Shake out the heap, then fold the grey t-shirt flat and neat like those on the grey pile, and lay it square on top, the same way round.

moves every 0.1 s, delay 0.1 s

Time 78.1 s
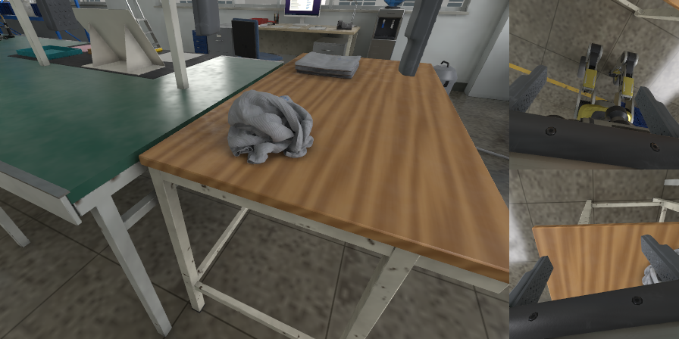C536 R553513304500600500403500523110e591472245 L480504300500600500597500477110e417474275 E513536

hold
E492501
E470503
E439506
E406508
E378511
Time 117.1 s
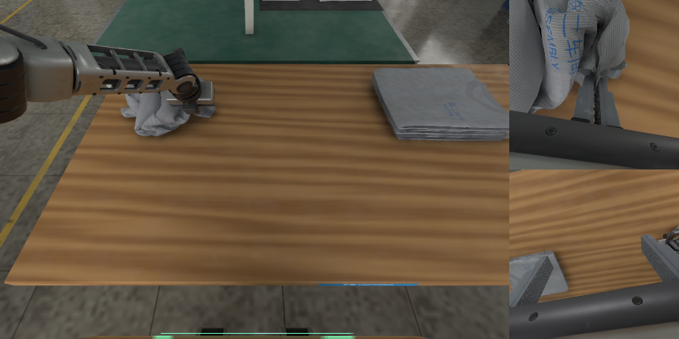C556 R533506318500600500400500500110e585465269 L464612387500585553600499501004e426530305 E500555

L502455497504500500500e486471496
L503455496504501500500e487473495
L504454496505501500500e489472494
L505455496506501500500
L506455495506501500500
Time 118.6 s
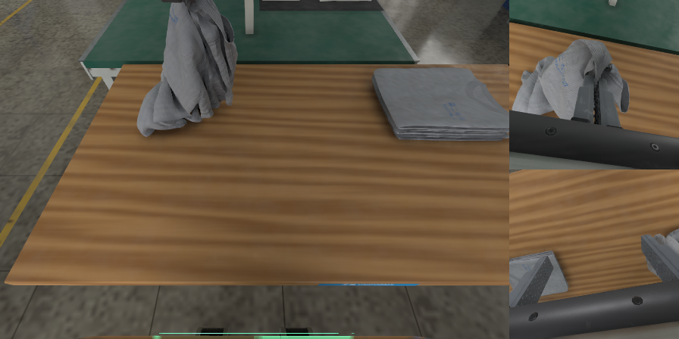C556 R533506318500600500400500500110e585465269 L474539377504565576600500495004e414493292 E500555

L508454492507502500500e500483490
L508455493507502500500e501484490
L508455493506502500500e502485490
L507454493506502499500e502485491
L507454493506502499500e502486491
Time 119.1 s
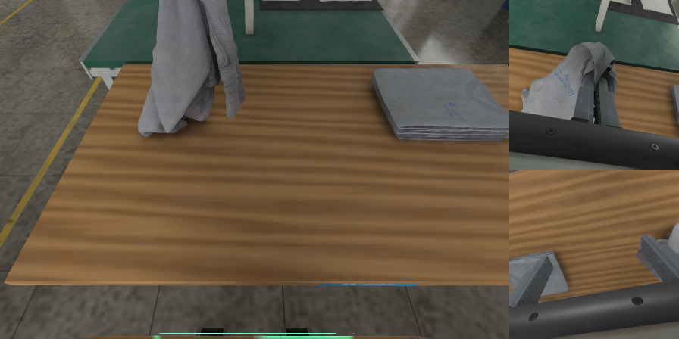C556 R533506318500600500400500500110e585465269 L478514373508556583600500491004e414485287 E500555

L506454494506502499500e503487491
L507454494506502499500e504487491
L507454493506502499500
L507454492506502500500
L506454493506502500500
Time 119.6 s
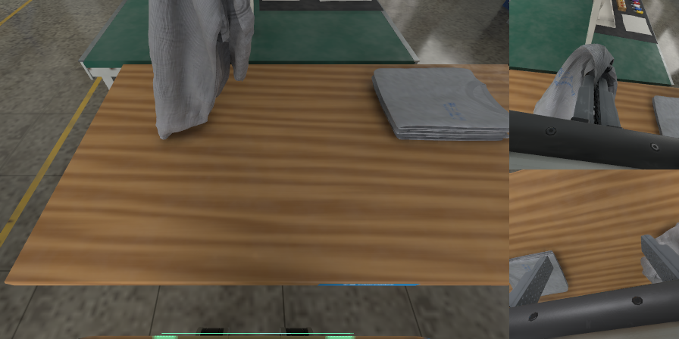C556 R533506318500600500400500500110e585465269 L481492370511547587599499488004e416479283 E500555

L506454493507502499500e507487492
L506454493507502499500e508487491
L507454493506502499500e510488492
L506454493506502499500e511489494
L506454493506502499500e512489494
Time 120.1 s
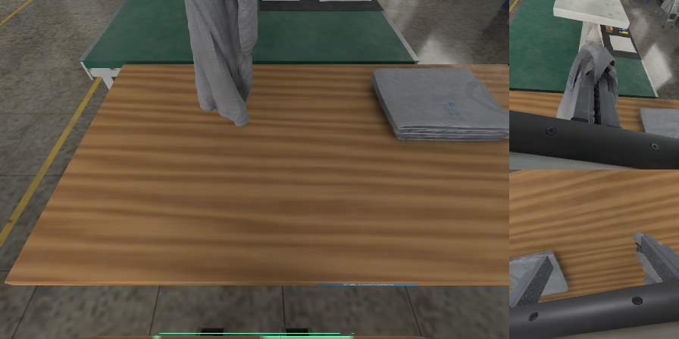C556 R533506318500600500400500500110e585465269 L485465366515537592599499484004e421472278 E500555

L506453493506502499500e513490494
L506455493506502499500e514490494
L505463494505502499500
L503473496504501500500
L501486498503501500500
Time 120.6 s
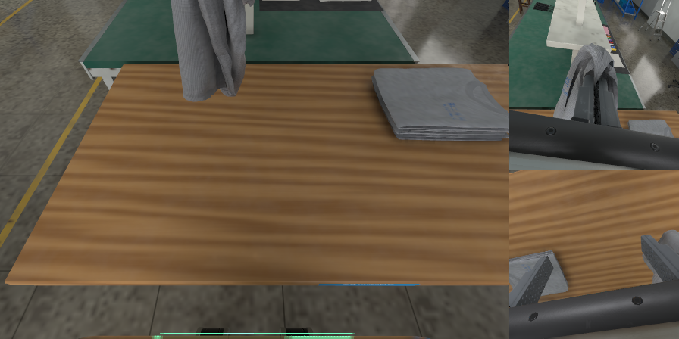C556 R533506318500600500400500500110e585465269 L488443362519528594598500481004e429467276 E500555

hold
hold
hold
hold
E501490
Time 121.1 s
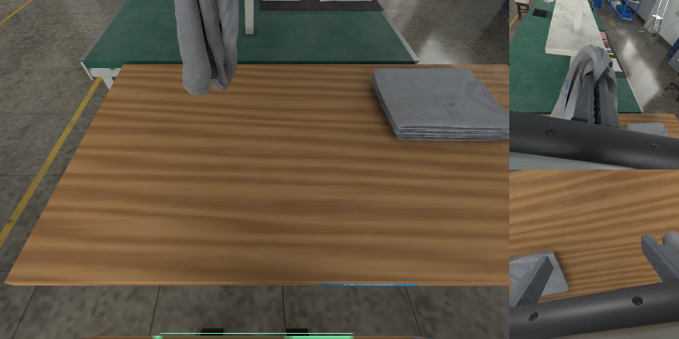C556 R533506318500600500400500500110e585465269 L488441362519526595598500480004e428467276 E500555

E505465
E509431
E513402
E515387
E515393
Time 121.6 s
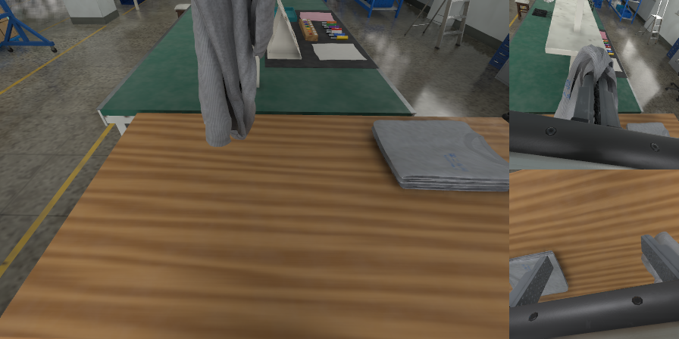C539 R537512313500600500400500504110e586471262 L493447358523526594597500476004e430473275 E502538

E511417
hold
hold
hold
hold
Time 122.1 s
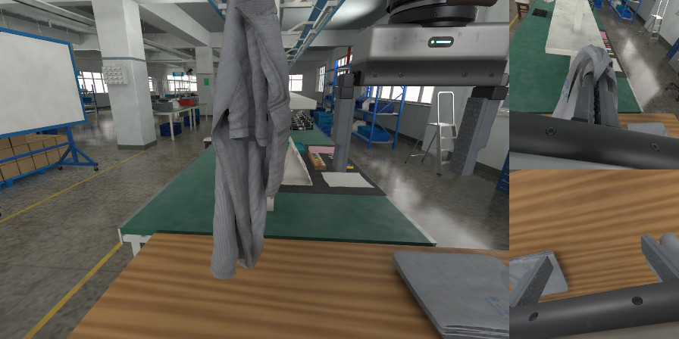C519 R541520309500600500400500509110e588479256 L499455356527526593596500472004e432481276 E505518

hold
hold
hold
hold
hold
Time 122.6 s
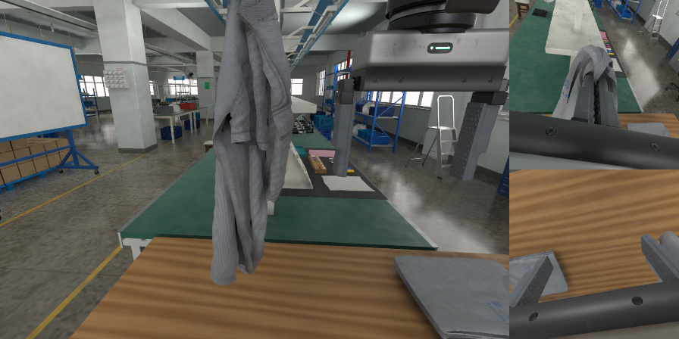C519 R541520309500600500400500509110e588479256 L500455356527526592596500472004e432481276 E505518

hold
hold
hold
hold
hold
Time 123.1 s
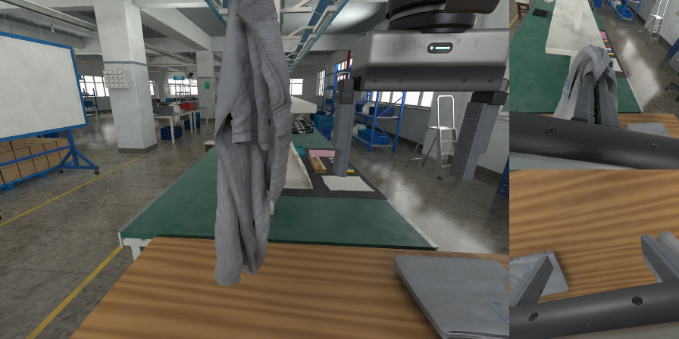C519 R541520309500600500400500509110e588479256 L500455356528526592596500472004e432481276 E505518

hold
hold
hold
hold
R500499501503498501460
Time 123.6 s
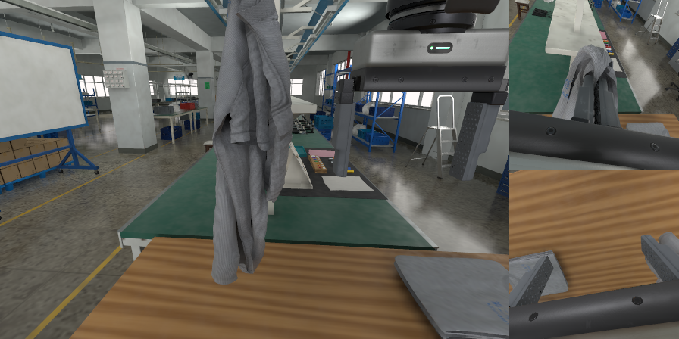C519 R541520309500600500400500509110e588479256 L500455356527526592596500472004e432481276 E505518

R500498503506496502460
R500497504509494503460e514505496
R500497506512493504480e520509497
R500497507513492505500e521509494
R500496507513491505500e519508492
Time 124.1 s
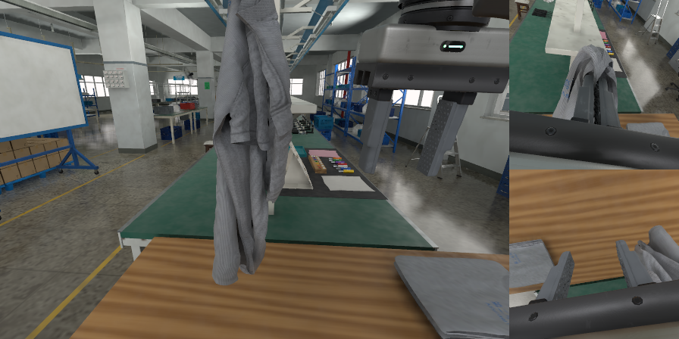C519 R541519311494599515400494499050e595482253 L500455356528526592596500471004e432481276 E505518

R499496506513491505500e519511494
R499496506513491505500e521514497
R500496506513492505500e520514496
R500496506513492505500e518512493
R499495506513491505500
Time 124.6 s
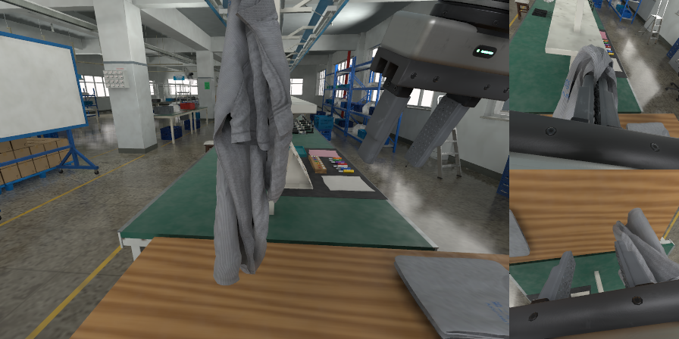C519 R541517314482592534402488482050e603487251 L500455356528526592596500471004e432481276 E505518

R499494505513491505500
R499495505513492505500
R499495505513492505500
R499495505513491505500
R500495505513491505500
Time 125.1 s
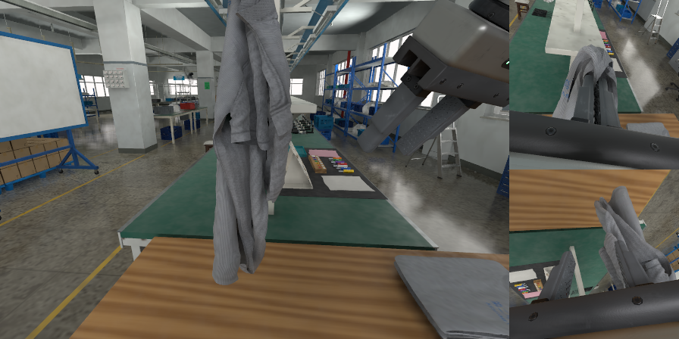C519 R540514317466578553409486462050e614496247 L500455356528526592596500471004e433481276 E505518

R499495505513492505500
R499494505513492505500
R499494505513492505500
R499494504513491505500e512515492
R499495504513491505500
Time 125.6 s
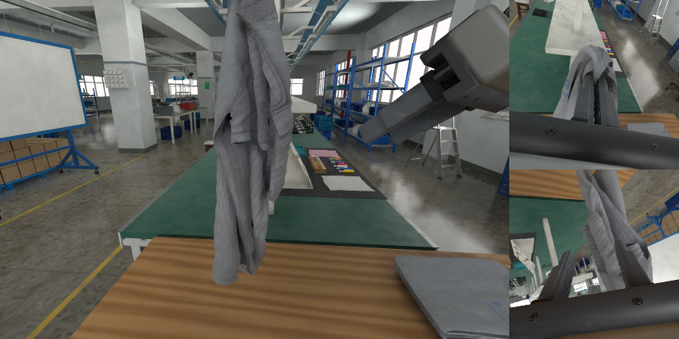C519 R540511320450559563417490445050e621504244 L500455356528526592596500471004e433481276 E505518

R499494504513492505500
R500494504513492505500
R500494503513492504500
R500495502511493504500
R499496502508495503500
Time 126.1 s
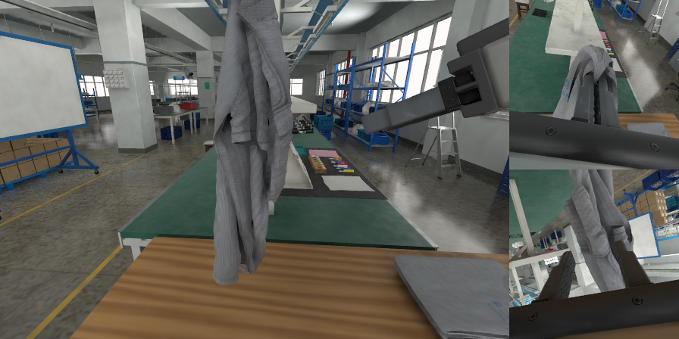C519 R539508322436539566428498431050e626513242 L500455356528526592596500471004e432481276 E505518

hold
R500500500
R500500499500500500500
hold
R500500500
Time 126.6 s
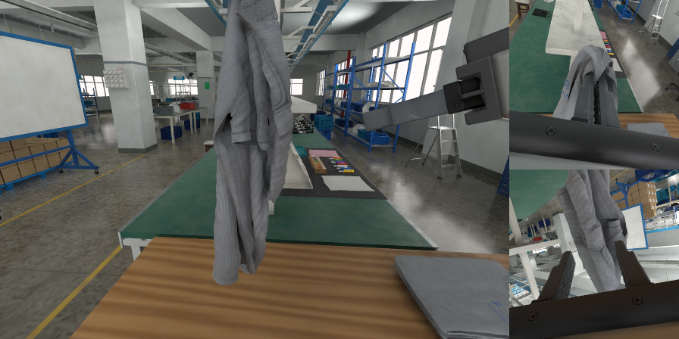C519 R539507322433534566430500429050e626514242 L500455356528526592596500472004e433481276 E505518

hold
R500499501497501503504
R499498502493503507500
R498496503487507513500
R497494504481510519500
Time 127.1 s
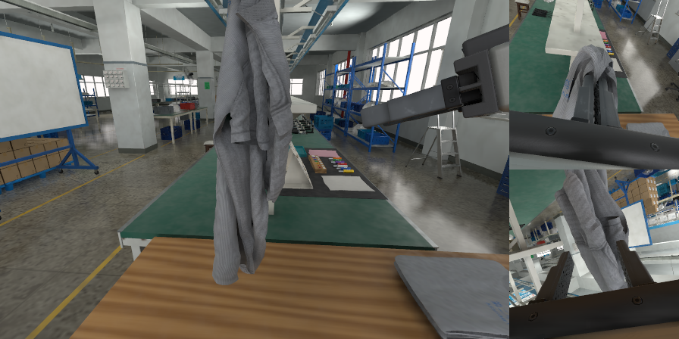C519 R539506323433534566427485433054e626514242 L500455356527526592596500472004e433481276 E505518

R496492505477511522500e495489502
R496492506476512523500e494487502
R496493507477512523500e494488502
R495494506477512523500
R495494506476512523500
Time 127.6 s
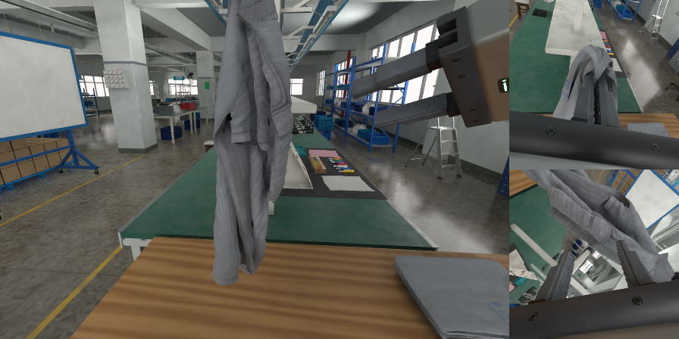C519 R537503326433534566432437463054e624509243 L500455356528526593596500472004e433481276 E505518

R495495506476512523500
R494495507477512523500
R494496507477512524500
R494497507476513524500e492487500
R494498507476512523500e492487499
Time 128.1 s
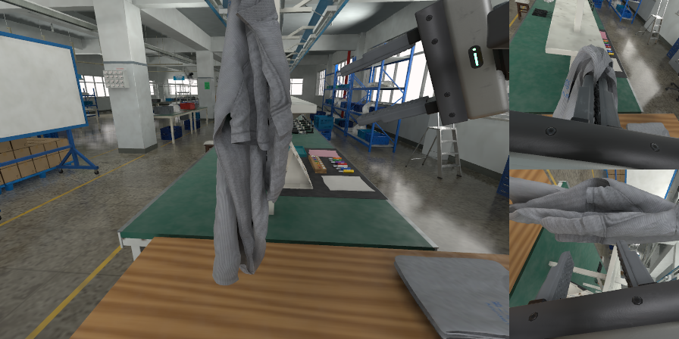C519 R533501330433534566468407516054e619502245 L500455356527526593596500472004e432481276 E505518

R493498507477512523500
R494499507477512523500
R494500507476512523500
R493500507476512523500
R492499508477512523500e492492505
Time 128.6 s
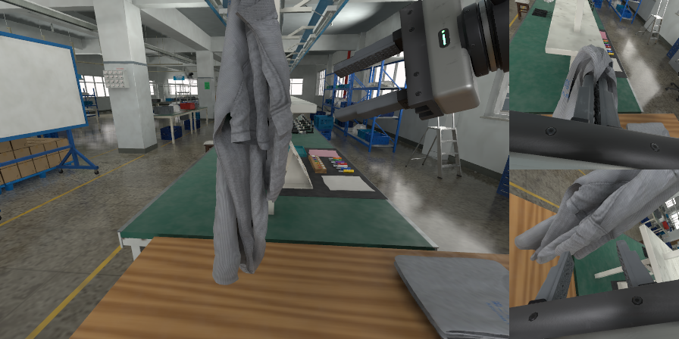C519 R530500334433534565515420558054e615496246 L500455356527526593596500472004e433481276 E505518

R491499508477512523500
R491500509476512523500
R491499509476513523500e490492506
R491499508477513523500
R491500508477512523500
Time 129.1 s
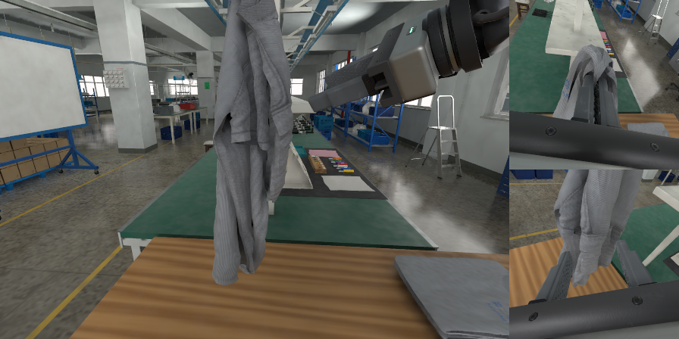C519 R525500339433534566556465575054e609492249 L499455356527526593596500472004e433481276 E505518

R492500507479510521500
R493500506484508516500
R495500504490506510500
hold
R500500500499500501500
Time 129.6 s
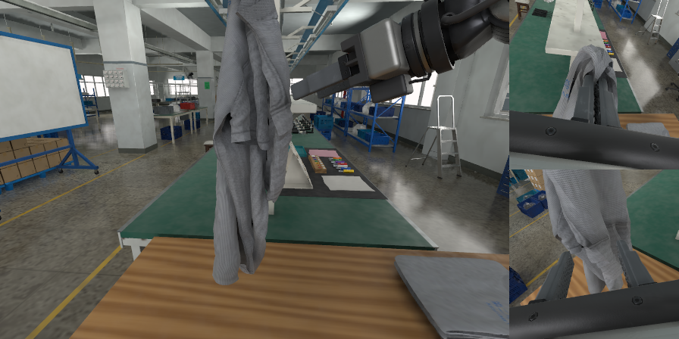C519 R522500341433534566570500571054e605488250 L500455356527526593596500472004e433481276 E505518

hold
R501500500500500500500
R500500500
hold
hold
hold
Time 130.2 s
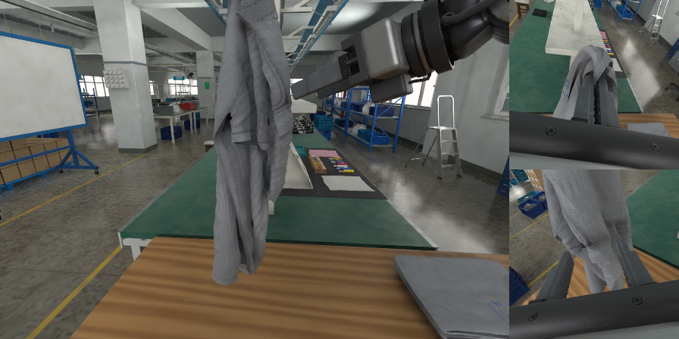C519 R522499341433534566570500571054e605488250 L500455356528526592596500472004e433481276 E505518

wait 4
R496502504500500500505
R492504508
R487507513
R483508516
R481509518
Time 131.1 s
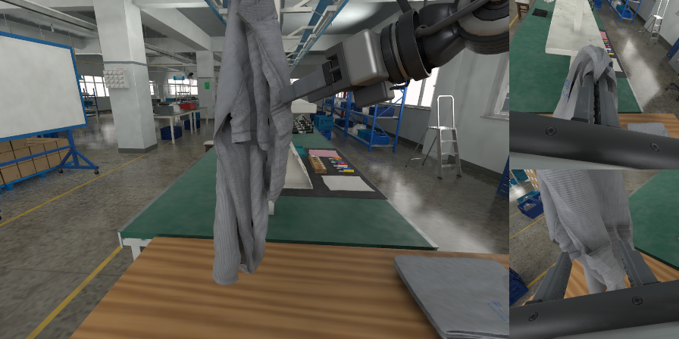C519 R518502346433534566570500572059e602488254 L500455356527526593596500472004e433481276 E505518

R482508517
R486507514
R490505510
R495502505
hold
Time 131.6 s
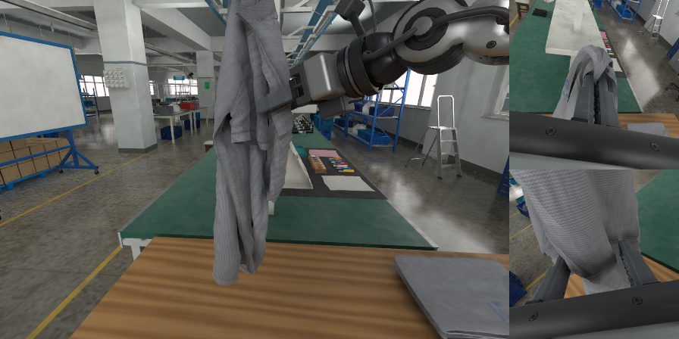C519 R510505353433534566570500572059e594488262 L500455356527526593596500472004e433481276 E505518

hold
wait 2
R500500500500500500460
R500500500500500500460
R500500500500500500460
R500500499500500500490
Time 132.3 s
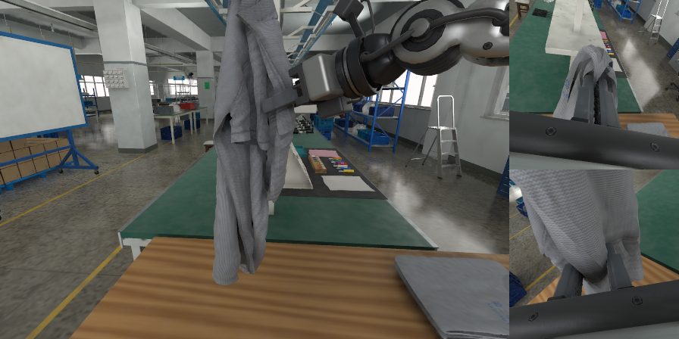C519 R510505353433534566570500571018e594487262 L500455356528526592596500472004e433481276 E505518

R500500499500500500491
R500500500500500500492
R500500500500500500495
hold
hold
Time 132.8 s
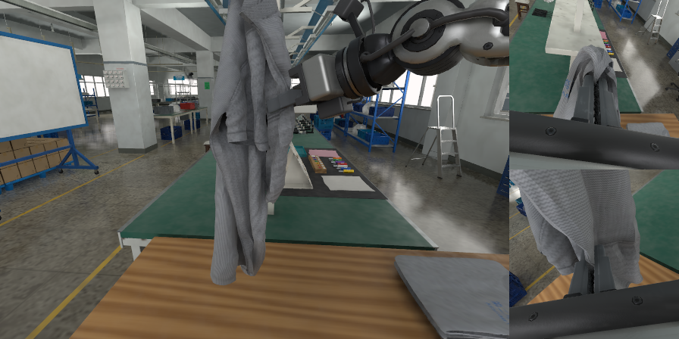C519 R510505353433534566570500571004e594487262 L500455356527526592596500472004e433481276 E505518

R500500500
hold
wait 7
R504496500500501500500 L497501500500503500500
R509492500 L492504500499507500500
R513486500500502500500 L487508500499511501500
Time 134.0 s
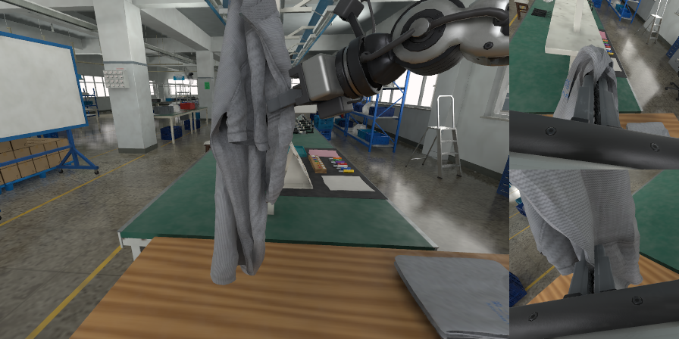C519 R511504353433534566571500571004e595487262 L499456357530527592595500469004e430483277 E505518

R516482500500503500500 L485510500499513501500
R518478500500503499500 L486512500498514501500
R519476500500503499500 L488514499498515501500
R519474500500503500500 L491515499499514501500
R519472500501503501500 L493516499499513500500
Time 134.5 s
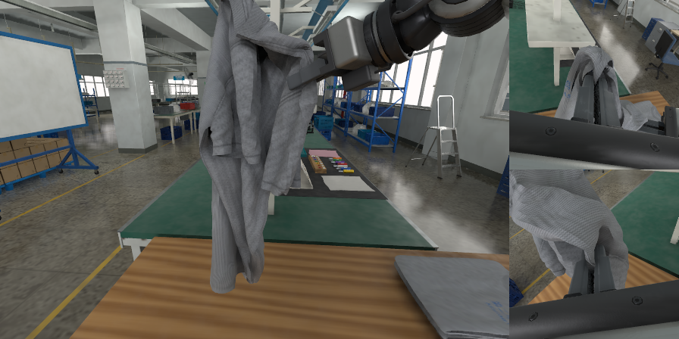C519 R520494353437535569574500567004e598486257 L492462356551530581585500447004e417492280 E505518

R521469499501503501500 L495519498499512500500e483516503
R522465499501503501500e500495491 L496521498500510500500
R520462499502504501500 L497523498500509500500
R517462499502504501500 L498523498500509500500
R509464500502504501500 L500523499500507500500
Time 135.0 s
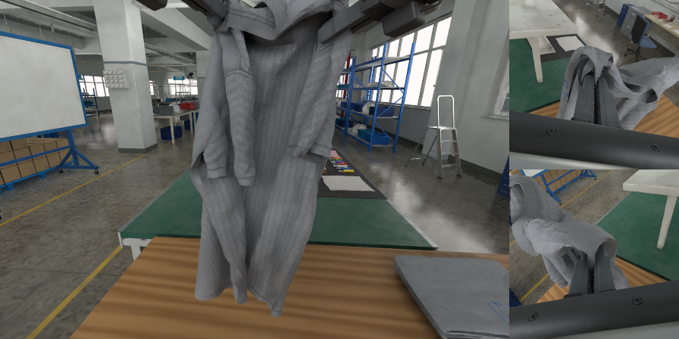C519 R530478353440532573577500563004e598484254 L489472356564530570574500433003e409499282 E505518

R501465501502503501500 L503522499499505500500
R492465501502503502500 L507521498500504500500
R486465502502503502500 L511520498500503500500
R479466503502504501500 L515520498500503500500
R474468503502503501500 L518520497
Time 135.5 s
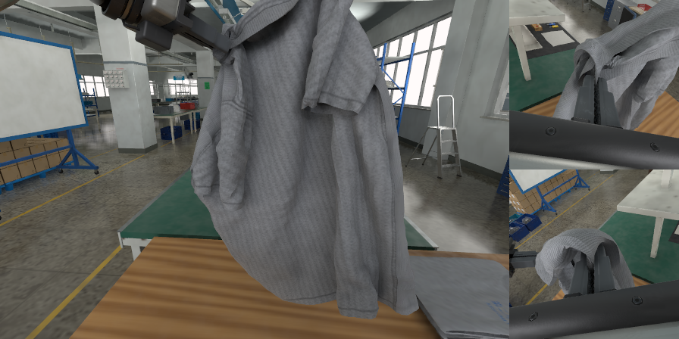C519 R529457353444529578581500558004e585478256 L493484355571531564567500426003e405507284 E505518

R474474502502503501500 L517516497500502500500
R479481501502502501500 L513511497
R489489501 L507506498
R497496501501500501500 L503502499
hold
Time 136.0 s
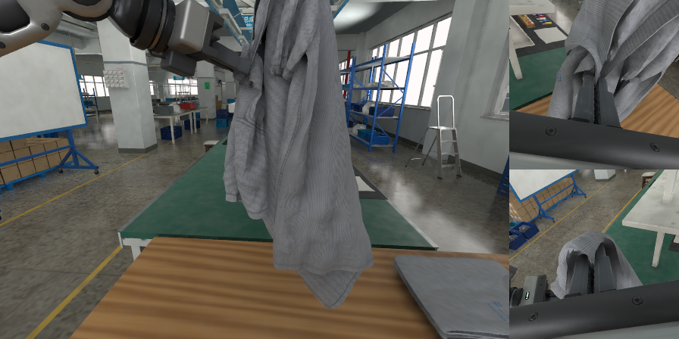C519 R518447354447526581583499555004e574476259 L499491354572530562565500424003e406508286 E505518

hold
hold
hold
hold
L500500500500500501540
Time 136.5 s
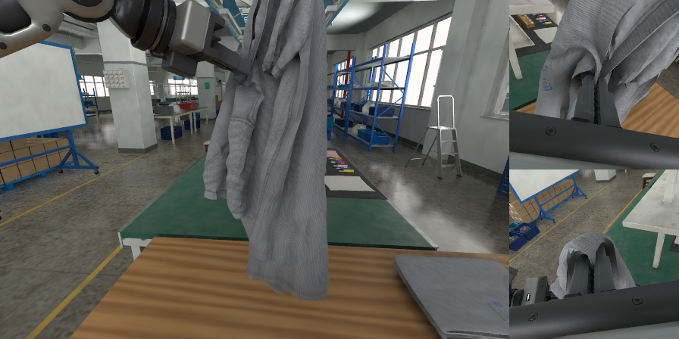C519 R518447354447526580583500555004e574476259 L499491354572531562565500424003e406508286 E505518

L500500500500500501540e500497498
L500500500500500500538e499497498
hold
hold
hold
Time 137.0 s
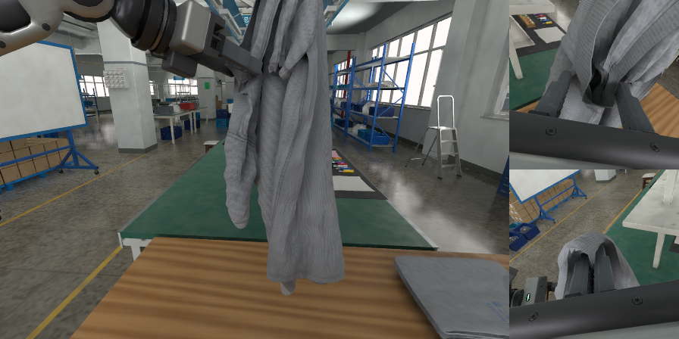C519 R519447354446526581583500555004e575476259 L499491354572531562565500424056e406508285 E505518

hold
hold
L493500493
L484501486
L476503480
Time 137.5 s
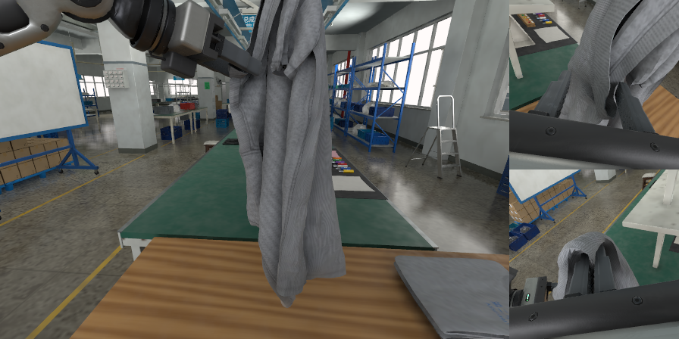C519 R519447354446526580583500555004e574476259 L497491352572531562565500424056e403509283 E505518

L474506477500501500500
L481508479
R500500500 L491511484
L498516488
L499522490499500501500
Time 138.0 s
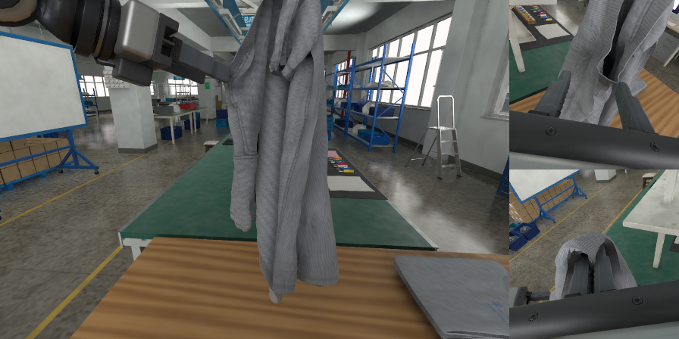C519 R518447354446526580583500555004e575476259 L488495342572531562565500424056e393514276 E505518

L499527490e490508491
L500532491499500501500e490509491
L500537492e490512492
L501542494
L501547495499500501500
